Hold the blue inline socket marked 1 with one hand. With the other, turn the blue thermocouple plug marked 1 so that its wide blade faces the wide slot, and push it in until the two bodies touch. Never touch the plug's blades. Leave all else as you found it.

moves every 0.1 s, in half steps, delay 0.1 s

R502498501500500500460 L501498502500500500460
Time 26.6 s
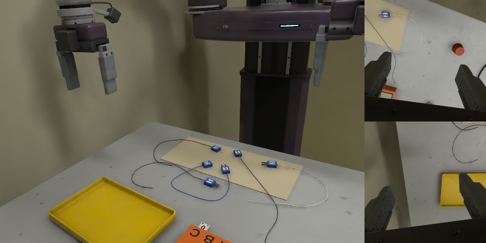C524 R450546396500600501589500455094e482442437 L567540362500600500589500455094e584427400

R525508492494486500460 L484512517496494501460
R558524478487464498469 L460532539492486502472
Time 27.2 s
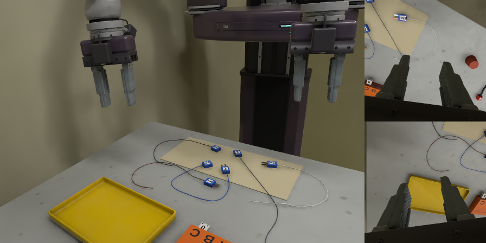C524 R469555388507599486600493495045e488444434 L554551375500599490596497471045e572432404

R588542467477444494500 L439554560489478503500
R588542465477444494500 L441554560487478506500
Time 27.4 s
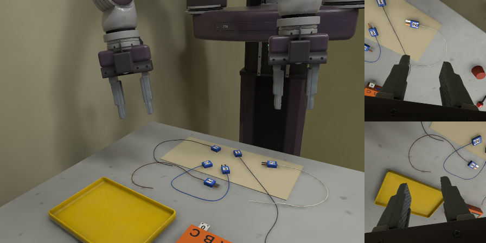C524 R476559385510598482599491511045e489446433 L549556379500599487597497477045e569434406

R588544465475444495500 L443556559487478506500
R588548465475444495500 L442558557487478504500
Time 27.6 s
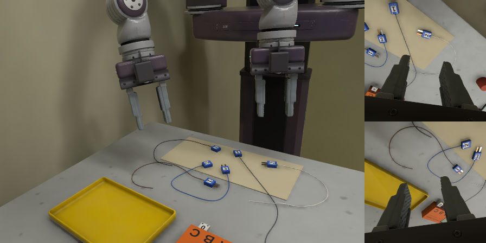C524 R485563381516596477595491531045e492449431 L542562385500598481599497485045e565440412

R584552466477444494500 L443560555489480503500
R580556467477446494500 L447564552489480505500
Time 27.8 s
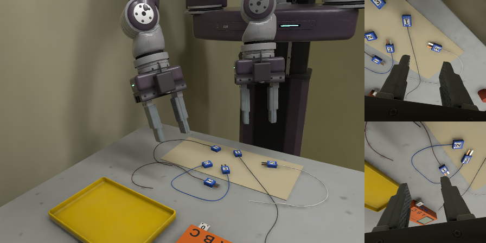C524 R494569378523594473586493551045e495455430 L536568391501597477600497493045e562448418

R565554474477452494500 L458562540489480505500
R547550484482460495500 L471556530490484503500
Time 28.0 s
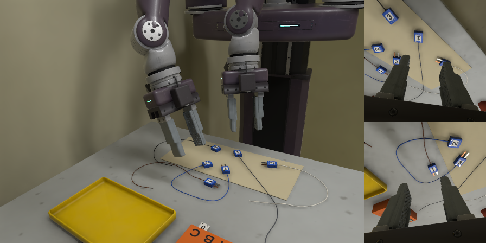C524 R503577374532590471572497570045e498467427 L529577396502596472600498503045e557460425

R527534492487474498500 L484538517495490504500
R511516497493488498500 L494518508497496503500
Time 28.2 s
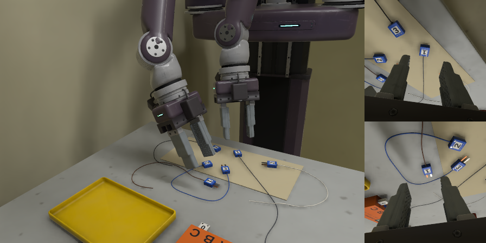C524 R506581373536589471564500577045e498472426 L527581398503595470600499507045e556465426

hold
hold
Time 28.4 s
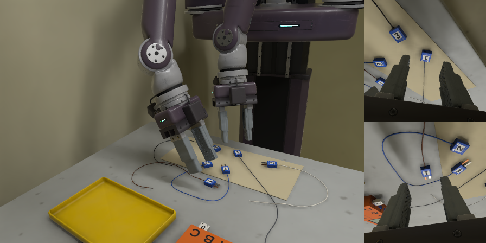C524 R506581373537588471563500578045e498473426 L527582398503595469600500507045e556465427

hold
hold
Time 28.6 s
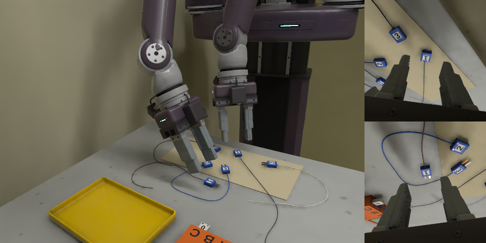C524 R506581373537588471563500578045e498473426 L527582398502595469600500507045e556466427

hold
R502496501
R502496501
hold
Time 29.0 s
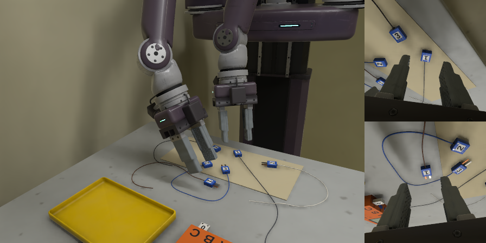C524 R506581373537588471563500578045e498473427 L527582398502595469600500507045e556466427

hold
R506512498500500500484 L503508495498500501484
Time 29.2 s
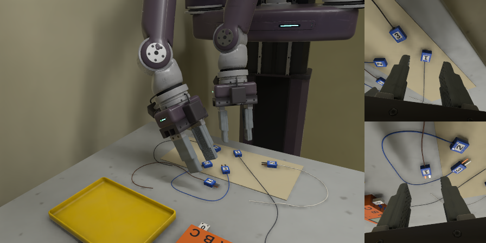C524 R506581373537588471563500578045e498473427 L527582398502595469600500507045e556466427

R512526498 L503518489496498499500
R516532497 L504524486496498499500
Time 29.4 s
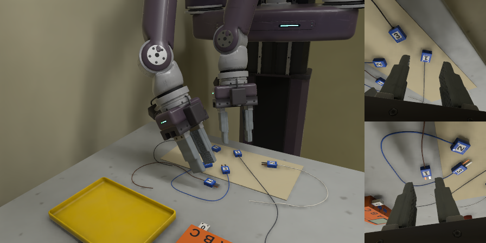C524 R507583372537588471563500578029e498473426 L527583397502595468600500507031e556466427

R514528498 L505522488496498499500
R510516499 L504512493
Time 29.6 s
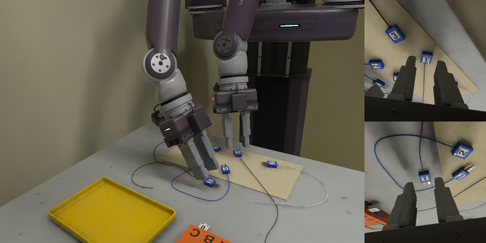C524 R508587372537588471563499578029e499477425 L527586396503594467600500508029e555469426

hold
hold
